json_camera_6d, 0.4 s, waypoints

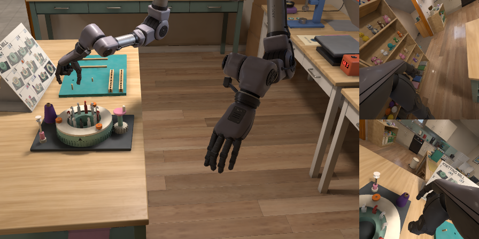R -453 -159 1595, -6 87 49, -100 -8 2, 37, tips 15 11 124, 24 83 126, 5 43 74, -11 40 66, -27 38 59. L 114 86 1005, -3 84 55, 62 -42 66, 96, tips 15 12 123, 26 -105 124, 5 -106 125, -16 -106 122, -40 -102 103. Base. Camera 947, 3 -84 -55
{"right": {"position": [-0.453, -0.159, 1.595], "rotation": [-0.060, 0.488, -0.871, -0.997, -0.079, 0.025], "gripper": 0.037, "thumb": [0.015, 0.011, 0.124], "index": [0.024, 0.083, 0.126], "middle": [0.005, 0.043, 0.074], "ring": [-0.011, 0.040, 0.066], "little": [-0.027, 0.038, 0.059]}, "left": {"position": [0.114, 0.086, 1.005], "rotation": [-0.782, -0.361, 0.508, 0.623, -0.415, 0.663], "gripper": 0.096, "thumb": [0.015, 0.012, 0.123], "index": [0.026, -0.105, 0.124], "middle": [0.005, -0.106, 0.125], "ring": [-0.016, -0.106, 0.122], "little": [-0.040, -0.102, 0.103]}, "base": [0.000, 0.000, 0.000]}

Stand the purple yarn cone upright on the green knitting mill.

{"right": {"position": [-0.388, -0.202, 1.593], "rotation": [-0.060, 0.491, -0.869, -0.997, -0.072, 0.028], "gripper": 0.039, "thumb": [0.015, 0.010, 0.124], "index": [0.024, 0.083, 0.126], "middle": [0.005, 0.044, 0.074], "ring": [-0.011, 0.040, 0.065], "little": [-0.027, 0.038, 0.059]}, "left": {"position": [0.114, 0.086, 1.005], "rotation": [-0.782, -0.360, 0.509, 0.622, -0.414, 0.664], "gripper": 0.096, "thumb": [0.015, 0.012, 0.123], "index": [0.026, -0.105, 0.124], "middle": [0.005, -0.106, 0.125], "ring": [-0.016, -0.106, 0.122], "little": [-0.040, -0.102, 0.103]}, "base": [0.000, 0.000, 0.000]}
